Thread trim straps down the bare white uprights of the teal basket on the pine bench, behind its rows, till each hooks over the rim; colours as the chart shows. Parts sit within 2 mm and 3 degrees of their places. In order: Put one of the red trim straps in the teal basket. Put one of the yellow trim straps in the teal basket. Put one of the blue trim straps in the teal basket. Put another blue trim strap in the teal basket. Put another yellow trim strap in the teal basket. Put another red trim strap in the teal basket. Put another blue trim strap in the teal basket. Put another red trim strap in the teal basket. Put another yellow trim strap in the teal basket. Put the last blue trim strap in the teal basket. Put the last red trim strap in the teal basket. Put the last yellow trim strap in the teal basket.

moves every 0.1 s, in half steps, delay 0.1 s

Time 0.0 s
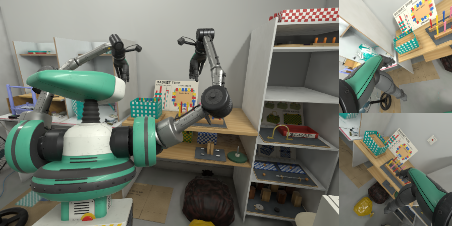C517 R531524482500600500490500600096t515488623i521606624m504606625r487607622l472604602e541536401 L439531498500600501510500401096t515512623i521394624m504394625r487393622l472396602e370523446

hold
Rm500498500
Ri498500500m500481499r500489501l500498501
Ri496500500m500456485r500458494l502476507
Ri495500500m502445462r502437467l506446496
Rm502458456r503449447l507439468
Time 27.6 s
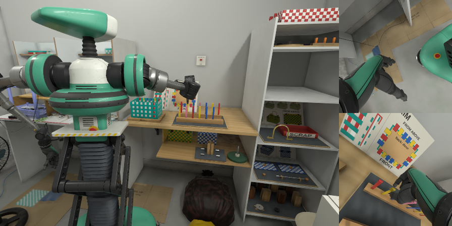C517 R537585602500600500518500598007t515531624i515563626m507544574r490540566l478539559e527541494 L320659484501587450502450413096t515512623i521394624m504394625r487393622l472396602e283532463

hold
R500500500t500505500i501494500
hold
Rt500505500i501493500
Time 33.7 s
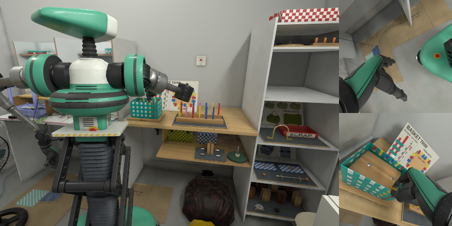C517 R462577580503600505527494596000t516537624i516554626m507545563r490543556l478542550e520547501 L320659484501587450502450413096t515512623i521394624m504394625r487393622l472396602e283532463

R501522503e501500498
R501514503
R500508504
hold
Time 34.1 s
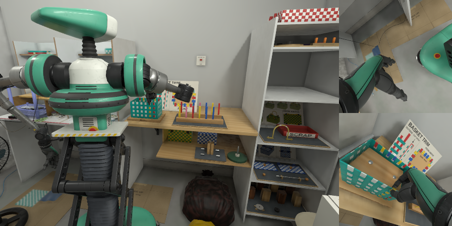C517 R462582581503600505527494596000t515536624i517553625m507545563r490543556l478542550e520548500 L319659484501587450502450413096t515512623i521394624m504394625r487393622l472396602e283532463

R501504503
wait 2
Rt501506498i500495498
Rt500501500i500499500
Rt500499500i500501500
Rt500499500i500502500
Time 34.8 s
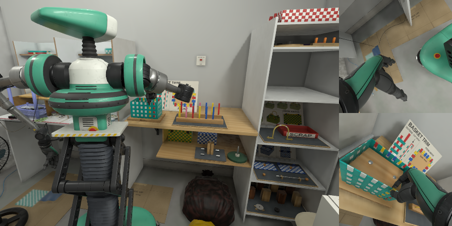C517 R462582581503600505527494596000t515534624i516553626m507545563r490543556l478542550e520548501 L319660484501587450502450413096t515512623i521394624m504394625r487393622l472396602e283532463

Rt500499500i500503500
Rt501498500i500504500
Rt500496500i499507500m500499504r500499502l500498503
Rt500496499r500498506l500499503
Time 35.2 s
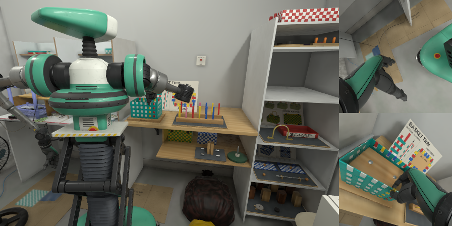C517 R462583581503600505527494596004t515532625i516557625m507545563r490543556l478542550e520548501 L320659484501587450502450413096t515512623i521394624m504394625r487393622l472396602e283532463

Rt500498500m500499508r500499505l501498506
Rt500501500r500499503l500499504
R500498500i500501500r500500502
Rt500502500m499500502r500500502l500500502
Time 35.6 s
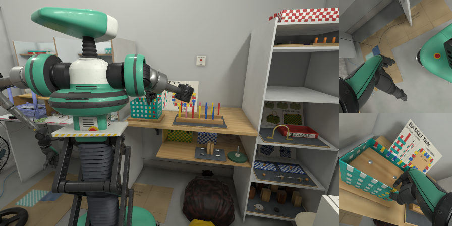C517 R462583581503600505527494596007t515530624i516562625m507543571r490541562l478540556e520548501 L319659484501587450502450413096t515512623i521394624m504394625r487393622l472396602e283532463

Rm499500502r500500502
Rm500500502r500500502l501500502
R500488500m500500502r500500502
R503466499
R521452496r500499501l500499501
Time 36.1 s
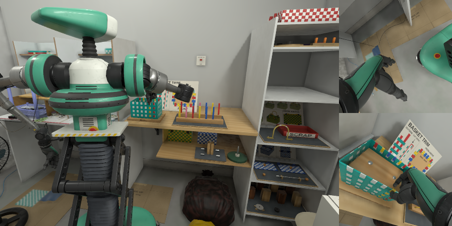C517 R462581581503600505527494596006t515531624i516562625m506543573r490541565l479540559e520548501 L319659484501587450502450413096t515512623i521394624m504394625r487393622l472396602e283532463

R551452493r500499501
R577464488498498499500l500500501
R595482485497496501500
R605494484
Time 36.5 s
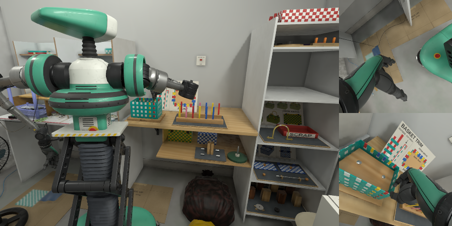C517 R474572579503600505526494596006t515531624i516562625m506543574r490540566l479539560e526542496 L319660484501587450502450413096t515512623i521394624m504394625r487393622l472396602e283532463

R605498484499498502500
R605498484
R605500484497498501500
R604500486
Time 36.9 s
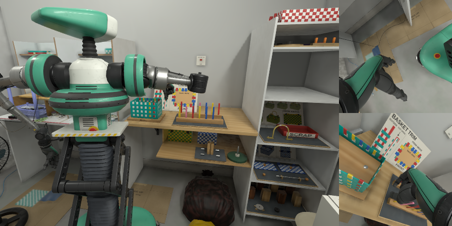C517 R497572576502600504525496597006t515531624i516562625m506543574r490540566l479539560e536531480 L320659484501587450502450413096t515512623i521394624m504394625r487393622l472396602e283532463

R604498486499498502500
R605498484499496502500
R605500484
R605500484498498499500
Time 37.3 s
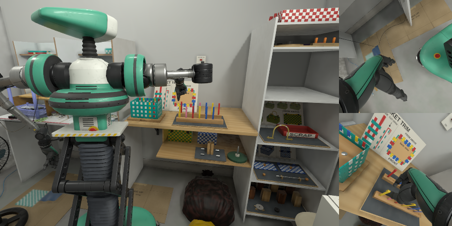C517 R520572572501600503522497597006t515531624i516562625m506543574r490540566l479539560e539517467 L320659484501587450502450413096t515512623i521394624m504394625r487393622l472396602e283532463

R605500484
R604500486499498502500e499484478
R603500485499498502500
R605498484499498502500
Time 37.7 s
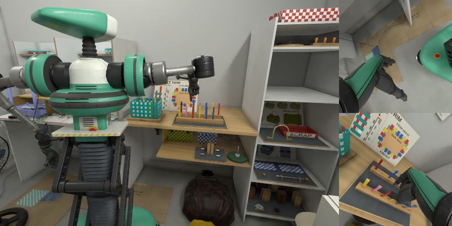C517 R542572569501600502521498598006t515531624i516562625m506543574r490540566l479539560e539511461 L319659484501587450502450413096t515512623i521394624m504394625r487393622l472396602e283532463

R605500484498498499500
R604500486498498499500
R603504485
R594510487500498500500
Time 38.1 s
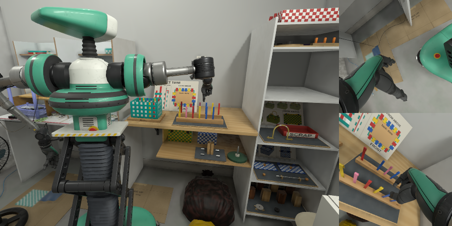C517 R565572566500600501519499598006t515531624i516562625m506543574r490540566l479539560e539511461 L320660484501587450502450413096t515512623i521394624m504394625r487393622l472396602e283532463

R580520488498496499500
R556526492498498499500
R531526495
R511520497
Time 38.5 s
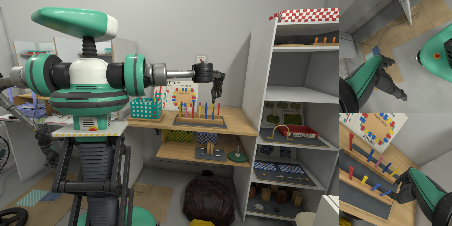C517 R579576563500600500518500598006t515531624i516562625m506543574r490540566l479539560e539517466 L320659484501587450502450413096t515512623i521394624m504394625r487393622l472396602e283532463

R501510498
hold
hold
hold
hold
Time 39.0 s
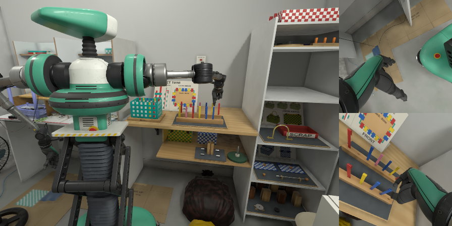C517 R581578563500600500518500598006t515531624i516562625m506543574r490540566l479539560e539518466 L319659484501587450502450413096t515512623i521394624m504394625r487393622l472396602e283532463

R502510501
R503520502
R502528504
R502528501
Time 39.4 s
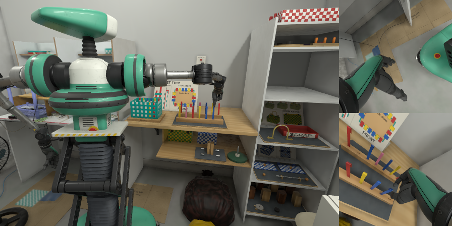C517 R581581563500600500518500598006t515531624i516562625m506543574r490540566l479539560e539519467 L319659484501587450502450413096t515512623i521394624m504394625r487393622l472396602e283532463

R498522499
R498512499
R500506500
hold
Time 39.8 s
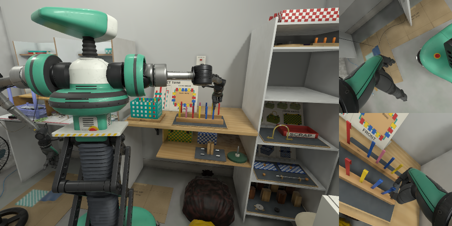C517 R581585564500600500518500598006t515531624i516562625m506543574r490540566l479539560e539520468 L320659484501587450502450413096t515512623i521394624m504394625r487393622l472396602e283532463

R500500500
Rt500503500i500498500
Rt500505500i500496500
Ri500496500
R500500500t500504500i500495500
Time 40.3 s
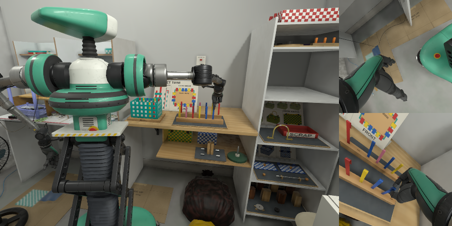C517 R581586564500600500518500598003t515534624i516561625m506543574r490540566l479539560e539520468 L320659484501587450502450413096t515512623i521394624m504394625r487393622l472396602e283532463

Rt500504500i500495500
Rt500504500i501495500
Rt500501499i500498499
Rt501505498i501494498m500500499r500500499l500500499
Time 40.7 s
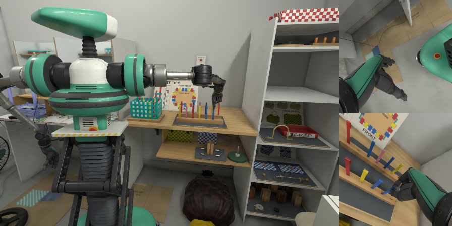C517 R581586564500600500518500598000t515537625i516556626m506543574r490540566l479539560e539520468 L319659484501587450502450413096t515512623i521394624m504394625r487393622l472396602e283532463

Rt501510496i502491496m500500497r500500497l501500497
Rt501512496i502490496
Ri502490496m500500497r500500497
Rm500500497r500500497l501500497
